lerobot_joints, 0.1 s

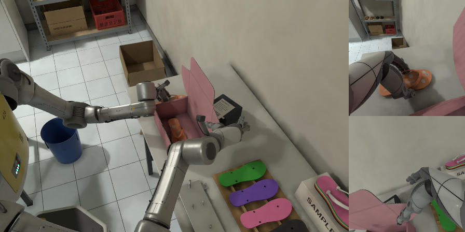R joints 60 35 -54 91 37 -38 105, 797 30 263, 14 86 -50, 99 -16 0, 104, tips 9 -10 133, 26 112 135, 6 113 135, -10 44 71. L joints 21 19 -11 94 -18 -95 122, 668 410 26, 57 -2 -82, 16 -98 14, 52, tips 13 -14 134, 26 -80 136, 7 -84 136, -11 -43 71. Torso joints 721. Base. Camera 489 -622 1063, 13 66 -74, 98 -20 0
{"right_j1.pos": 59.8, "right_j2.pos": 34.6, "right_j3.pos": -53.8, "right_j4.pos": 90.8, "right_j5.pos": 36.7, "right_j6.pos": -37.6, "right_j7.pos": 104.9, "right_grip.pos": 100, "right_thumb_x.pos": 8.7, "right_thumb_y.pos": -10.1, "right_thumb_z.pos": 133.0, "right_index_x.pos": 25.9, "right_index_y.pos": 112.3, "right_index_z.pos": 134.9, "right_middle_x.pos": 6.5, "right_middle_y.pos": 112.8, "right_middle_z.pos": 135.3, "right_ring_x.pos": -10.4, "right_ring_y.pos": 43.6, "right_ring_z.pos": 71.3, "left_j1.pos": 20.5, "left_j2.pos": 18.6, "left_j3.pos": -10.8, "left_j4.pos": 94.2, "left_j5.pos": -17.8, "left_j6.pos": -95.3, "left_j7.pos": 122.3, "left_grip.pos": 50, "left_thumb_x.pos": 12.5, "left_thumb_y.pos": -13.6, "left_thumb_z.pos": 134.1, "left_index_x.pos": 25.7, "left_index_y.pos": -80.1, "left_index_z.pos": 135.6, "left_middle_x.pos": 6.9, "left_middle_y.pos": -84.0, "left_middle_z.pos": 135.6, "left_ring_x.pos": -10.6, "left_ring_y.pos": -43.5, "left_ring_z.pos": 71.3, "t1.pos": 720.7, "forward.pos": 0.0, "left.pos": 0.0, "turn_left.pos": 0.0}

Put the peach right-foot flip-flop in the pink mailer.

{"right_j1.pos": 59.8, "right_j2.pos": 34.6, "right_j3.pos": -53.8, "right_j4.pos": 90.8, "right_j5.pos": 36.7, "right_j6.pos": -37.6, "right_j7.pos": 104.9, "right_grip.pos": 100, "right_thumb_x.pos": 8.8, "right_thumb_y.pos": -9.9, "right_thumb_z.pos": 133.1, "right_index_x.pos": 25.9, "right_index_y.pos": 112.3, "right_index_z.pos": 134.9, "right_middle_x.pos": 6.5, "right_middle_y.pos": 112.7, "right_middle_z.pos": 135.4, "right_ring_x.pos": -10.4, "right_ring_y.pos": 43.6, "right_ring_z.pos": 71.2, "left_j1.pos": 20.5, "left_j2.pos": 18.6, "left_j3.pos": -10.8, "left_j4.pos": 94.2, "left_j5.pos": -17.8, "left_j6.pos": -95.3, "left_j7.pos": 122.3, "left_grip.pos": 34, "left_thumb_x.pos": 13.5, "left_thumb_y.pos": -27.6, "left_thumb_z.pos": 133.1, "left_index_x.pos": 25.7, "left_index_y.pos": -80.1, "left_index_z.pos": 134.6, "left_middle_x.pos": 6.9, "left_middle_y.pos": -81.0, "left_middle_z.pos": 134.6, "left_ring_x.pos": -10.6, "left_ring_y.pos": -43.5, "left_ring_z.pos": 68.3, "t1.pos": 720.7, "forward.pos": 0.0, "left.pos": 0.0, "turn_left.pos": 0.0}
